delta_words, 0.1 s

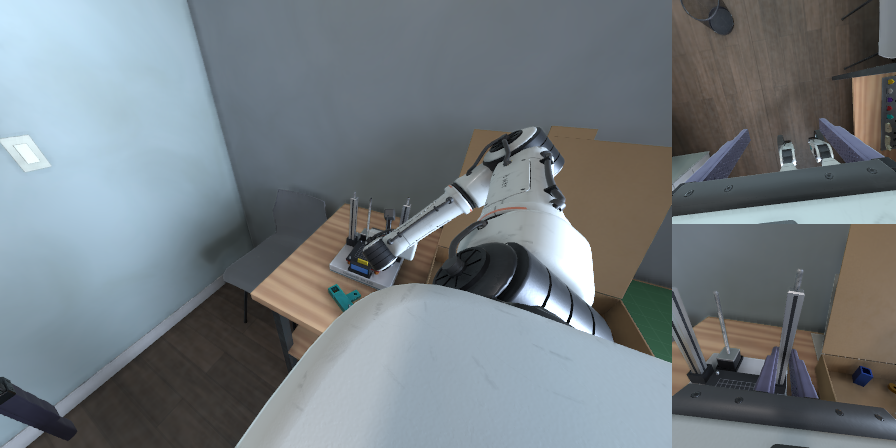R 212 441 586, 44 39 81, 88 0 -48, 19. L -402 399 33, 0 100 0, 50 0 87, 128. Base. Head -60 34. Camera 591, 0 56 83, 100 0 0

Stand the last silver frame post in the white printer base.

R right 1 down 13 away 1 tipnear 1 close 10 L away 1 tipaway 0 B500500500 E501500
